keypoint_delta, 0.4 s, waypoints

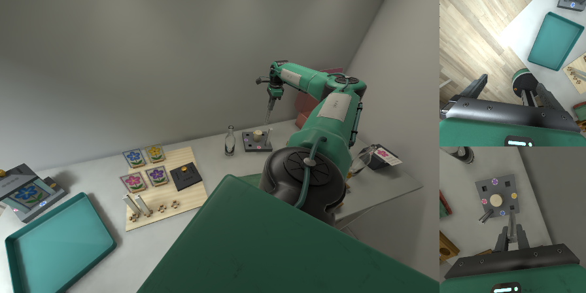R 289 488 816, 0 100 1, -3 -1 100, 18. L -660 258 -110, 0 100 0, 55 0 84, 110. Base. Head -57 44. Camera 721, 0 70 71, 100 0 0

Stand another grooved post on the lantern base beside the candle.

R499561500499500517500500482 L500500500 B500500500
